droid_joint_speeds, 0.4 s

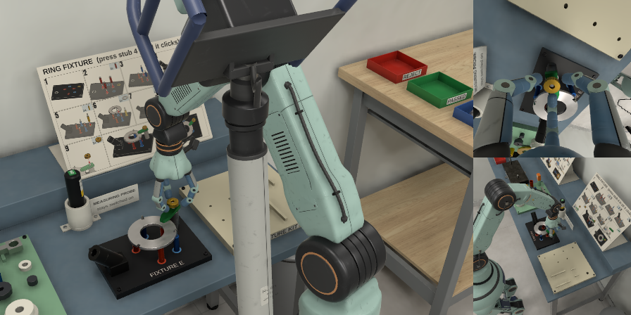R joints -11 22 106 -2 44 -161, 453 90 86, 0 0 -100, -99 10 0, 37, tips 0 -27 147, 23 14 147, -23 14 147. Torso joints 276. Base. Camera -555 562 978, 69 -45 -57, -53 -85 2

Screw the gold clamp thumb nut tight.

[0.00, 0.00, 0.00, 0.00, 0.00, 0.08, 0.82, 0.000, 0.015, 0.000, -0.012, -0.007, 0.000, 0.013, -0.007, 0.000, 0.000, 0.000, 0.000, 0.000]
